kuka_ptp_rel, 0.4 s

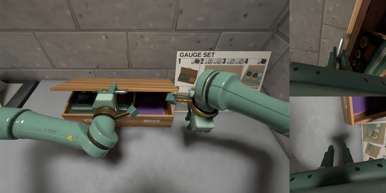R joints 55 39 -61 132 112 -140 42, 357 -156 183, 17 0 -99, 99 -1 17, 22. L joints 67 35 -104 128 13 -119 49, 472 112 236, 99 -1 -14, -14 0 -99, 9. Torso joints 390. Base. Head 0 50. Camera 119 -2 604, 65 0 -76, 0 -100 0

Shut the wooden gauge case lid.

R: PTP_REL {A1 0.04, A2 0.38, A3 -0.12, A4 0.80, A5 0.08, A6 0.03, A7 0.50}
L: PTP_REL {A1 -1.61, A2 -0.06, A3 1.69, A4 0.75, A5 -0.33, A6 -0.90, A7 -1.19}
L: GRIP(7.4)
SET_base({forward 0.3, left 0.2, turn_left 0.03})
